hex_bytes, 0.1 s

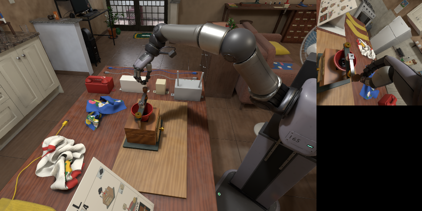R -66 375 608, 0 100 0, -87 0 -50, 11, tips 13 25 105, 20 50 105, 5 49 106, -8 36 47. Base. Camera 1501, -1 65 76, 100 1 0

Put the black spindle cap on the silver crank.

8B98918387F68047D8FFF800800800800800800800800800800800800800800800
